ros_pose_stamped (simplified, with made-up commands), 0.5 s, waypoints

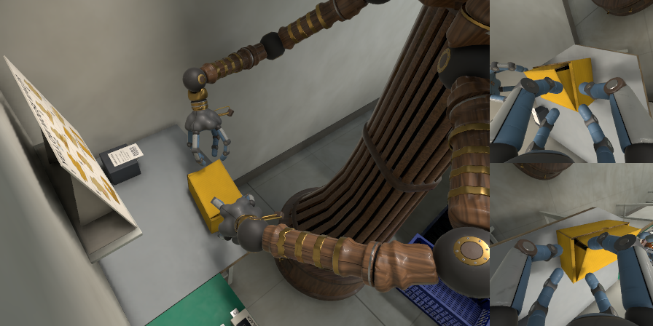R 660 -16 921, -13 49 -86, 52 77 36, 70, tips 0 -36 179, 54 0 179, 0 54 179, -36 0 179. L 605 250 933, 7 -68 -73, -76 44 -48, 61, tips 0 33 179, 34 0 179, 0 -48 179, -34 0 179. Base. Camera 700 797 1808, -14 -65 -75, -99 14 6
right_pose: {position: {x: 0.6605, y: -0.0159, z: 0.9211}, orientation: {x: -0.248, y: -0.933, z: -0.227, w: 0.130}}
right_gripper: {position: 0.0702}
right_thumb: {thumb_x: 0.0000, thumb_y: -0.0356, thumb_z: 0.1787}
right_index: {index_x: 0.0539, index_y: -0.0001, index_z: 0.1785}
right_middle: {middle_x: 0.0002, middle_y: 0.0543, middle_z: 0.1788}
right_ring: {ring_x: -0.0362, ring_y: 0.0001, ring_z: 0.1787}
left_pose: {position: {x: 0.6047, y: 0.2503, z: 0.9326}, orientation: {x: 0.401, y: -0.840, z: 0.345, w: 0.123}}
left_gripper: {position: 0.0611}
left_thumb: {thumb_x: 0.0000, thumb_y: 0.0326, thumb_z: 0.1787}
left_index: {index_x: 0.0345, index_y: -0.0004, index_z: 0.1787}
left_middle: {middle_x: 0.0003, middle_y: -0.0481, middle_z: 0.1785}
left_ring: {ring_x: -0.0336, ring_y: -0.0001, ring_z: 0.1789}
base: {forward: 0.0000, left: 0.0000, turn_left: 0.000}

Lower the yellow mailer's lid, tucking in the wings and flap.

right_pose: {position: {x: 0.6605, y: -0.0176, z: 0.9215}, orientation: {x: -0.250, y: -0.933, z: -0.223, w: 0.131}}
right_gripper: {position: 0.0514}
right_thumb: {thumb_x: 0.0000, thumb_y: -0.0316, thumb_z: 0.1786}
right_index: {index_x: 0.0386, index_y: -0.0001, index_z: 0.1788}
right_middle: {middle_x: 0.0002, middle_y: 0.0377, middle_z: 0.1791}
right_ring: {ring_x: -0.0324, ring_y: 0.0000, ring_z: 0.1787}
left_pose: {position: {x: 0.6391, y: 0.2402, z: 0.9499}, orientation: {x: 0.467, y: -0.853, z: 0.203, w: 0.113}}
left_gripper: {position: 0.0438}
left_thumb: {thumb_x: 0.0000, thumb_y: 0.0298, thumb_z: 0.1785}
left_index: {index_x: 0.0302, index_y: -0.0004, index_z: 0.1782}
left_middle: {middle_x: 0.0003, middle_y: -0.0328, middle_z: 0.1788}
left_ring: {ring_x: -0.0297, ring_y: 0.0000, ring_z: 0.1785}
base: {forward: -0.0003, left: -0.0004, turn_left: -0.001}
